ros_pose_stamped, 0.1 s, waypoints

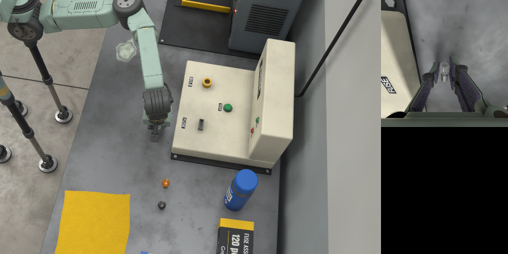R 712 -256 24, -1 20 -98, -100 -6 0, 20. Camera 808 -860 1230, 1 46 -89, 99 14 8
pose: {position: {x: 0.7123, y: -0.2559, z: 0.0243}, orientation: {x: -0.725, y: 0.681, z: 0.074, w: 0.070}}
gripper: {position: 0.0199}

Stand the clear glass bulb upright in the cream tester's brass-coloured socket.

pose: {position: {x: 0.7124, y: -0.2556, z: 0.0443}, orientation: {x: -0.724, y: 0.682, z: 0.074, w: 0.075}}
gripper: {position: 0.0154}
